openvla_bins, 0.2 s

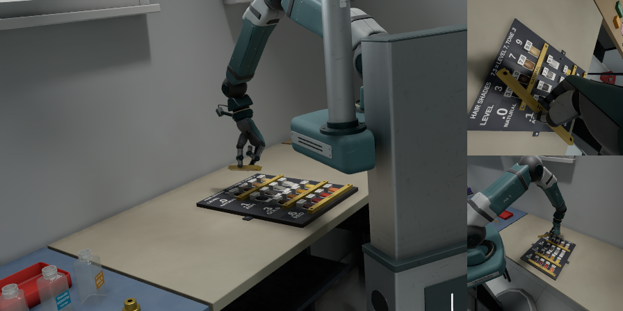R 33 28 1658, -30 93 -23, 87 36 34, 4, tips 15 34 125, 15 61 126, 7 45 65. Base. Camera 582, -11 -96 -26

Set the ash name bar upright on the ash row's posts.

155 127 131 127 190 115 0 128 128 128 128 128 128 128 128 128 128 128 128
